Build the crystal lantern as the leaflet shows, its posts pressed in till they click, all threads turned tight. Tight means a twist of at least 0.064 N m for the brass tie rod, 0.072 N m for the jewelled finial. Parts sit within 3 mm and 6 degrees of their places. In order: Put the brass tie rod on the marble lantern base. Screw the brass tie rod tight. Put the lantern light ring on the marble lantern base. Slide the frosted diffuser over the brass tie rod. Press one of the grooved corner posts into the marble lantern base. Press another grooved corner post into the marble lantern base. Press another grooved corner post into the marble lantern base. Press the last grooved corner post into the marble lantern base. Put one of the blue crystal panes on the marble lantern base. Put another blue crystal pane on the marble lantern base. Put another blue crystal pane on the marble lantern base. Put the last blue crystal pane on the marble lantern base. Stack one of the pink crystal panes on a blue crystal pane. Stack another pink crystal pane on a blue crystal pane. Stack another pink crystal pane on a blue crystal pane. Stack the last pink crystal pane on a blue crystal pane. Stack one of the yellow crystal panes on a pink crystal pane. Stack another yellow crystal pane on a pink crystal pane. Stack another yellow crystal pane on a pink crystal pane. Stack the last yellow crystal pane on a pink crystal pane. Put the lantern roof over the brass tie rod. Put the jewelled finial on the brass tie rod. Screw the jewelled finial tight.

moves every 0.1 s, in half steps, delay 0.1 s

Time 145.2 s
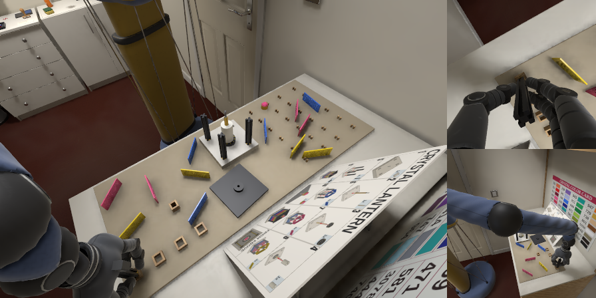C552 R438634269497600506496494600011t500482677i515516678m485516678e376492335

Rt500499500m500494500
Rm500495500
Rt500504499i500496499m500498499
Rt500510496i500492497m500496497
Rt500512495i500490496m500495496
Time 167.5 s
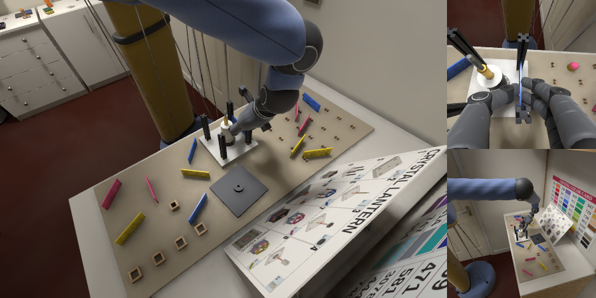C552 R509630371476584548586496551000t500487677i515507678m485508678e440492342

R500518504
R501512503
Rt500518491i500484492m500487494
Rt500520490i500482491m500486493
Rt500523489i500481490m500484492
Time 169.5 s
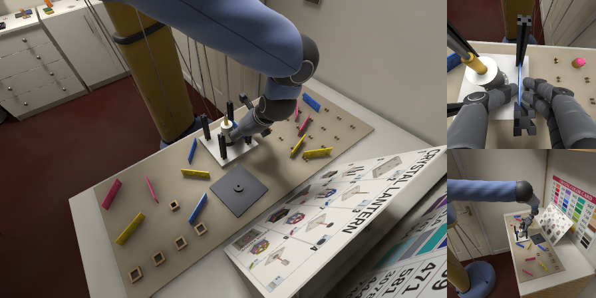C552 R509635371476585548586495551007t500482676i515511678m485512678e441495342

R500450504
R499436504t500501500
R499432502i500502500m500502500
R499430502t500502500i500503500
R499430502m500502500
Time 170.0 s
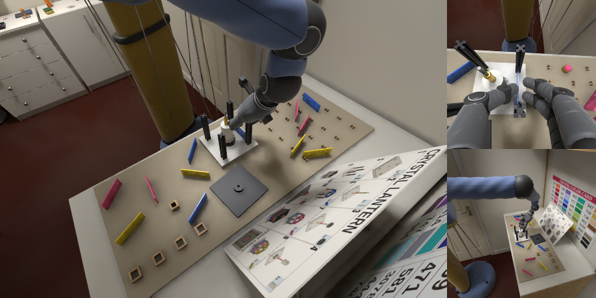C552 R509621371477585547586495551007t500483676i515512678m485512678e437487341

R501430503e497460501
R502436505m500501500
R508442507t500497500i500503500m500503500
R518460514
R533482520
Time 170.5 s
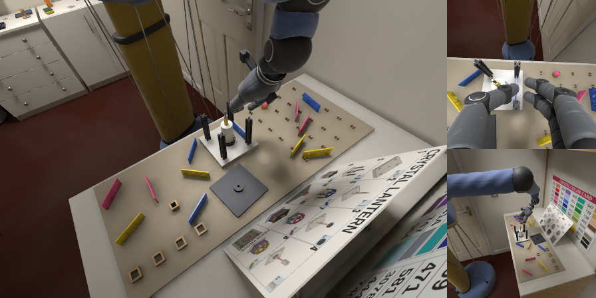C552 R511604372477585548586495551010t500483676i515515678m485515678e434477340

R556506531500504500500
R578520542500506500500e573526527
R590528551500506500500
R597530554501506498500
R599532555501506498500m500501500
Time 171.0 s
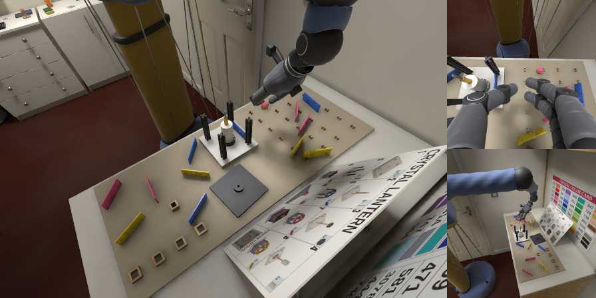C552 R529608381478584549588495548013t500481676i515517678m485516678e448480345

R599530555499506497500
R599530555499506497500e588540550
R597530554499506497500e588536555
R600530553499508497500e586536560
R599532555499508497500
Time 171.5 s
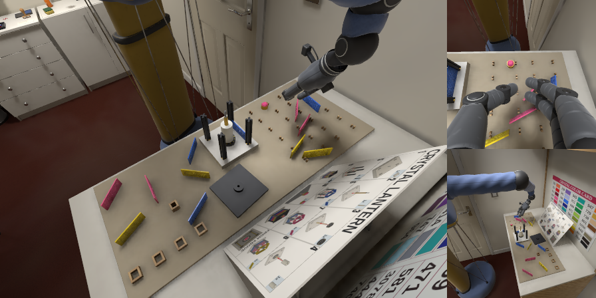C552 R555617394480584550590495544013t500481676i515517678m485517678e470490357

R592532550499506497500
R583532546499506497500
R564534534
R546532525499504497500
R526526517
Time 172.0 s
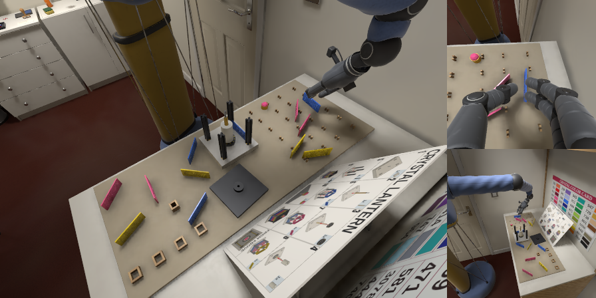C552 R577626405483584551592495540013t500481676i515517678m485517678e490500373

R512518509
R503512503
R499508504
hold
hold
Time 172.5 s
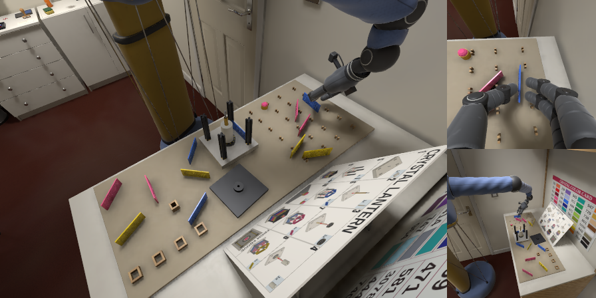C552 R580631406484585551592494539013t500481676i515517678m485517678e494505378

hold
R499508504500502500500
R497520503
R496534505500502500500
R499538504
R498532506
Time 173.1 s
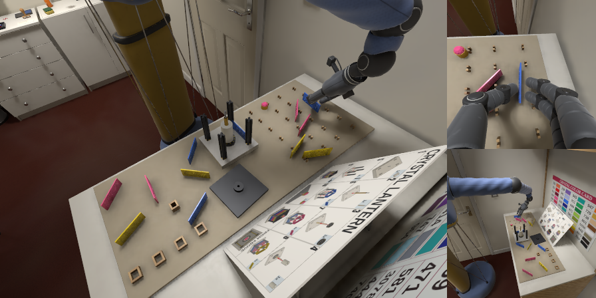C552 R580635406485584551592494538013t500481676i515517678m485517678e494508378

R499520504
R499508504
hold
hold
Rt500503500i500496500m500497500
